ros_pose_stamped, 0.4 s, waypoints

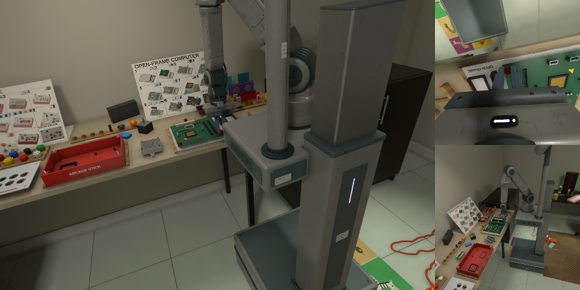R 302 198 43, 0 0 -100, 15 99 0, 14. Base. Camera -582 492 544, 81 -25 -52, -35 -93 -11
pose: {position: {x: 0.3021, y: 0.1975, z: 0.0434}, orientation: {x: -0.074, y: -0.997, z: 0.000, w: 0.000}}
gripper: {position: 0.0137}
base: {forward: 0.0000, left: 0.0000, turn_left: 0.000}

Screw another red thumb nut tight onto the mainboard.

pose: {position: {x: 0.3033, y: 0.1950, z: 0.0434}, orientation: {x: -0.511, y: -0.859, z: 0.001, w: -0.001}}
gripper: {position: 0.0000}
base: {forward: 0.0000, left: 0.0000, turn_left: -0.001}
